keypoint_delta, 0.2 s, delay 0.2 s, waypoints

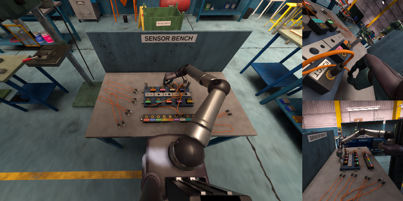R 134 717 648, -28 95 10, -96 -27 -8, 3, tips 15 34 124, 17 57 126, 6 45 63, -10 43 56, -22 42 51. Base. Head 0 57. Camera 763, 0 84 54, 100 0 0

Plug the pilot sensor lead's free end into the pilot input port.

R500496500496498500504501500t503517494i502483493m500500500r500501500l500500500 B500499500
